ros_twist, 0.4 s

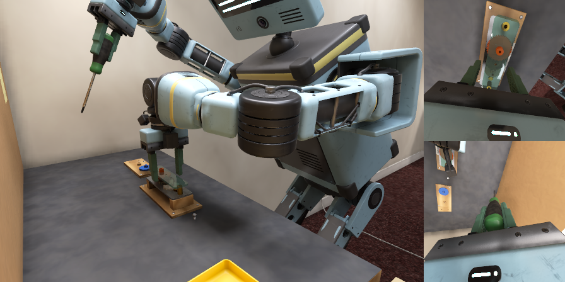R 614 -84 376, 40 12 -91, 69 61 39, 29. L 498 13 72, 0 0 -100, -99 -17 0, 58. Base. Camera 658 642 322, -41 -88 -25, -91 42 -2

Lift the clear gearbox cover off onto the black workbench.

right_twist: {linear: {x: 0.000, y: 0.000, z: 0.000}, angular: {x: 0.00, y: 0.00, z: 0.00}}
right_gripper: {position: 0.001}
left_twist: {linear: {x: -0.002, y: 0.000, z: -0.005}, angular: {x: 0.00, y: 0.00, z: 0.00}}
left_gripper: {position: 0.018}
cmd_vel: {linear: {x: 0.000, y: 0.000}, angular: {z: 0.000}}
